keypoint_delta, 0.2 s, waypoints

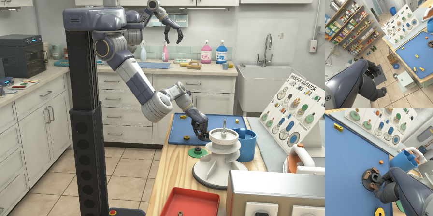R 178 607 1317, 0 100 0, 93 0 -37, 0, tips 15 37 124, 16 58 126, 6 44 71, -10 40 63, -21 40 57. L 62 229 1784, 0 100 0, -99 0 11, 40, tips 15 -19 124, 21 -74 125, 4 -75 125, -12 -75 122, -27 -77 109. Base. Camera 635, 0 34 94, 100 0 0

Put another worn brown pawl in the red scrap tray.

R499501500500500501500500501t501509497i502488496m500500498r500500498l501501498 L500500500495500501504500500t500500500i500501500m500499500r500500500l500500500 B500500500
